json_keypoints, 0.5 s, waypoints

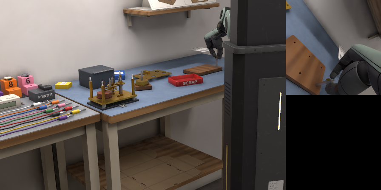R 713 -109 78, 27 -27 -92, 91 39 15, 5, tips 20 40 148, 21 73 150, 8 53 79, -13 51 70. Base. Camera -1268 537 510, 95 -14 -29, -15 -99 -4
{"arm": {"points": [681.0, -76.2, 188.5, 702.0, -113.9, 75.8, 724.4, -104.4, 79.5], "thumb": [19.7, 39.7, 148.2], "index": [21.0, 73.5, 150.3], "middle": [8.2, 53.3, 78.8], "ring": [-13.5, 50.6, 70.4]}, "base": [0.0, 0.0, 0.000]}

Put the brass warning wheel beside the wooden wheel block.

{"arm": {"points": [652.5, -25.3, 232.6, 666.4, -66.1, 118.8, 703.1, -50.4, 124.8], "thumb": [19.7, 27.7, 148.4], "index": [19.8, 84.4, 149.3], "middle": [8.2, 52.7, 87.2], "ring": [-13.5, 48.0, 79.6]}, "base": [0.0, 0.0, -0.001]}
